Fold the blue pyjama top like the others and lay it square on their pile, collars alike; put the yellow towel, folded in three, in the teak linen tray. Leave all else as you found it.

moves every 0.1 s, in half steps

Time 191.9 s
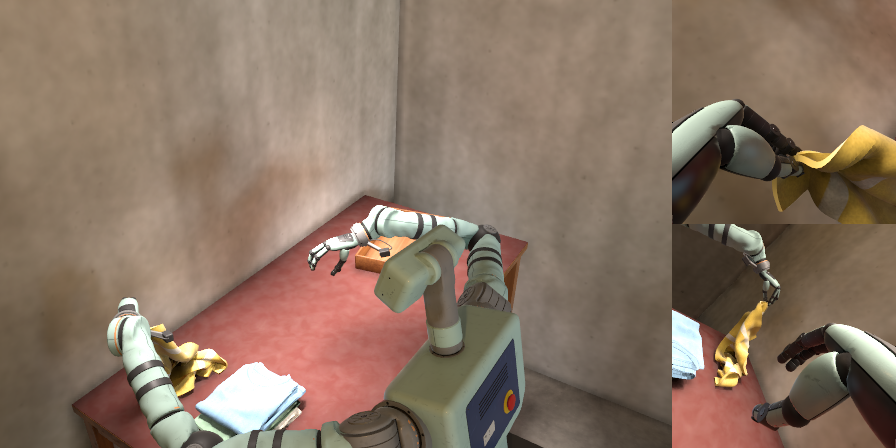C530 R494727574452587486417450476050t513508604i518571605m504571605e603722595 L383726525474583549527555421000t511470606i519457606m503458606e441730431

L500498498
hold
R502498500
hold
hold
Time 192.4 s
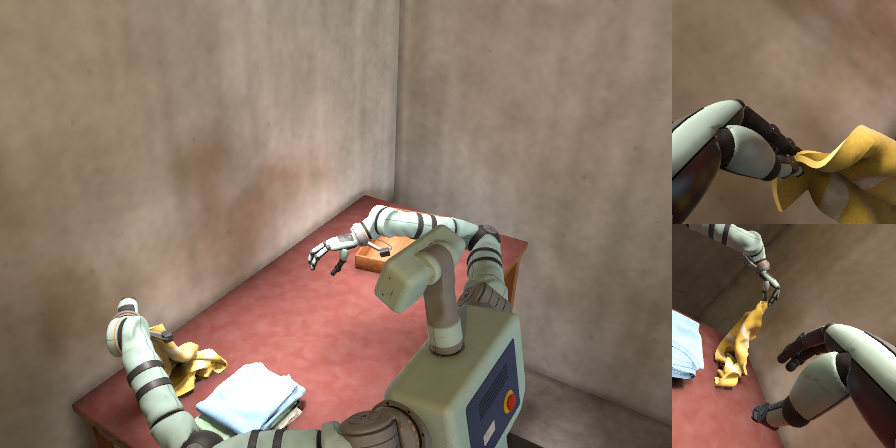C530 R494727574452587486417450476050t513508604i518571605m504571605e603722595 L382727525474583549527555421000t511470606i519457606m503458606e441730431

hold
hold
hold
hold
hold
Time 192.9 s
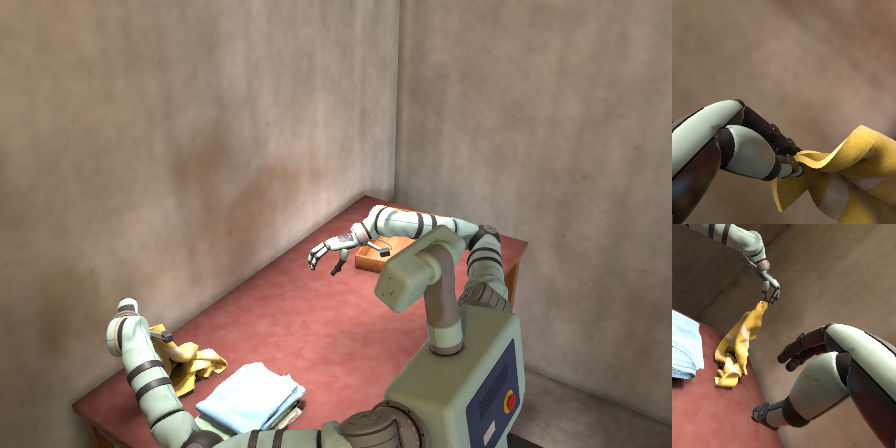C530 R494727574452587486417450476050t513508604i518571605m504571605e603722595 L382727525474583549527555421000t511470606i519457606m503458606e441730431

L508480501502498500500
L513464504502496500500
L517452508502494498500
L520446512502494498500
L522438513502494500500
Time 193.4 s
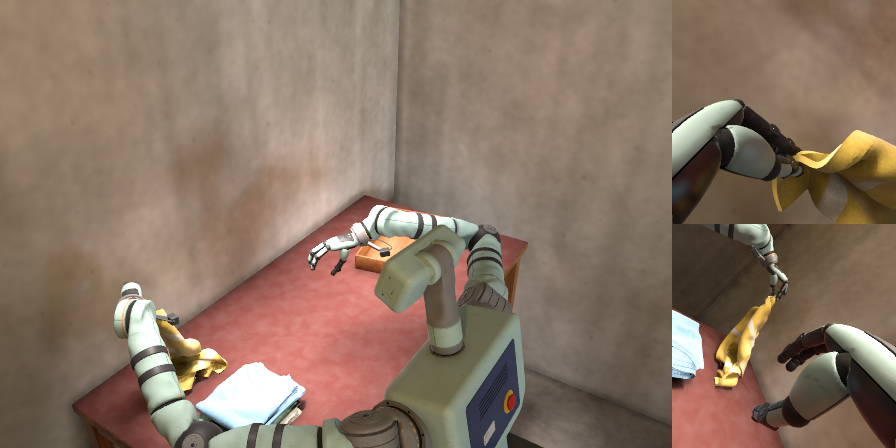C530 R494727574452587486417450476050t513508604i518571605m504571605e603722595 L385718527473583549531555423000t511470606i519457606m503458606e440726433

L524434515502492500500
L524430515502492498500
L526426515504492498500
L526424515504490498500
L526426515504490498500
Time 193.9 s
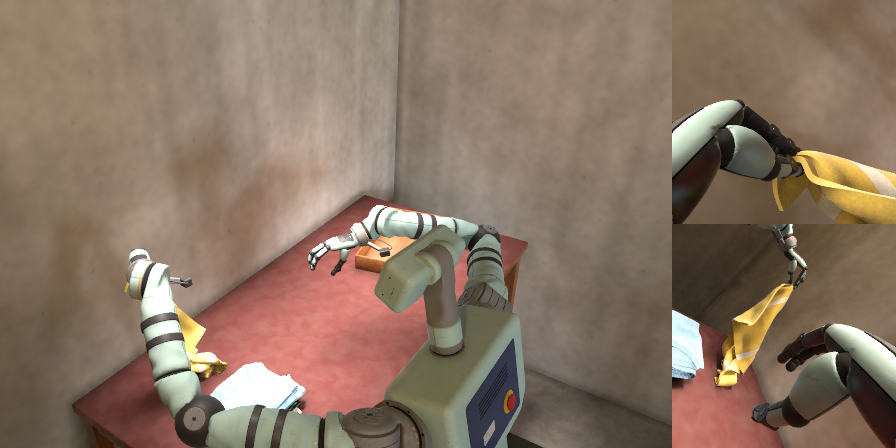C530 R494727574452587486417450476050t513508604i518571605m504571605e603722595 L392697532470583548539556427000t510470606i518458606m503458606e441715438

L524428515504492499500
L522432515502492500500
L522438513502494498500
L519444510502494498500
L517452508502494500500
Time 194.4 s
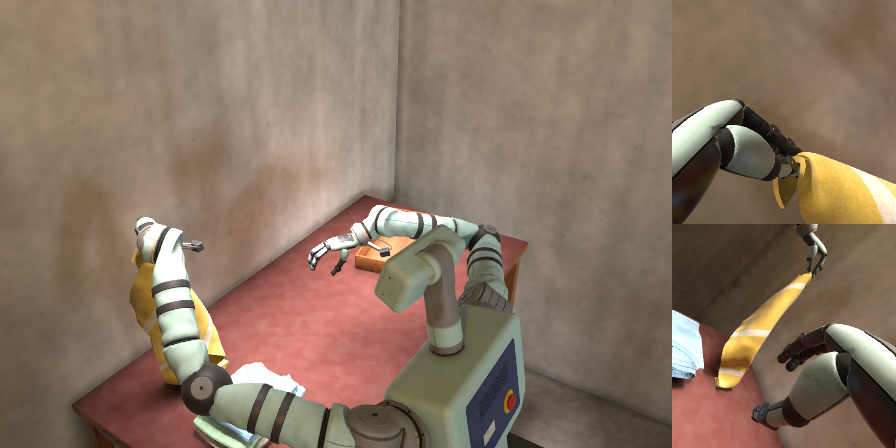C530 R494727574452587486417450476050t513508604i518571605m504571605e603722595 L397680537469582548545557431000t510470606i518458606m503458606e444703446

L515460506502494500500
L508476503
hold
hold
hold
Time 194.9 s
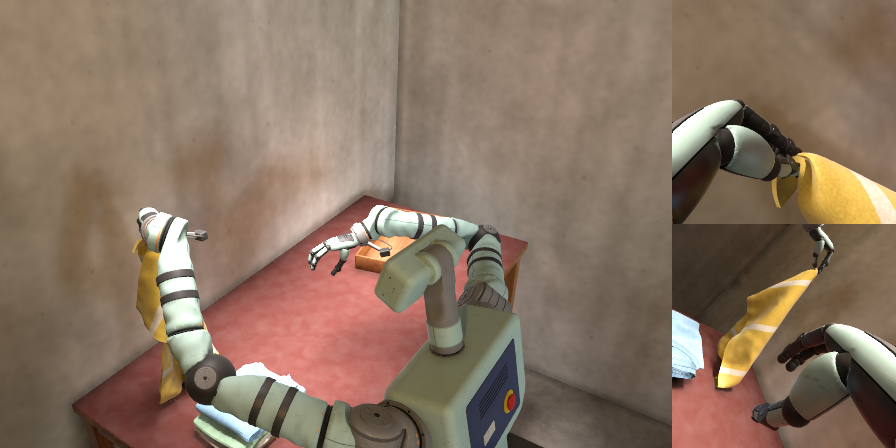C530 R494727574452587486417450476050t513508604i518571605m504571605e603722595 L398677538468582547546557432000t510470606i518458606m503458606e445700448

hold
hold
L501496494
hold
hold
